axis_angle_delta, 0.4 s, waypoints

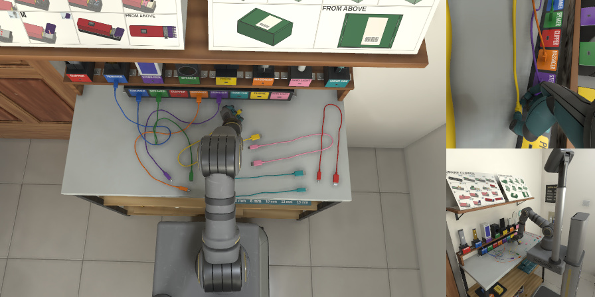R 567 -41 2, 47 -53 -71, 76 65 1, 2, tips 14 28 90, 17 49 90, 6 36 56. Base. Camera 86 -4 1145, 29 1 -96, 2 -100 0

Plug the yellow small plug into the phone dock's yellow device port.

position: -2.4 -0.1 1.0; rotation: -0.13 0.50 0.86 1.2; gripper: 0.0; thumb: 0.2 1.4 -0.7; index: 0.1 -1.3 -0.7; middle: 0.0 0.0 -0.2
